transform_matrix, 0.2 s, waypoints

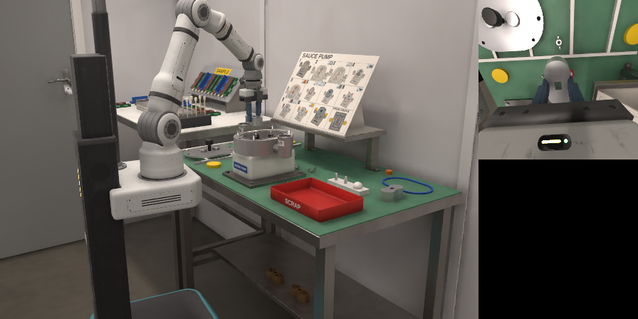R 508 229 160, 1 1 -100, 98 18 1, 32. Base. Camera -307 -1525 529, 38 89 -27, 92 -40 -2
matrix: -0.182 0.983 0.008 0.508 0.983 0.182 0.007 0.229 0.005 0.009 -1.000 0.160; gripper: 0.032
base: 0.000 0.000 0.000

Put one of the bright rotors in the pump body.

matrix: -0.210 0.978 0.004 0.461 0.978 0.210 0.000 0.119 0.000 0.004 -1.000 0.200; gripper: 0.024
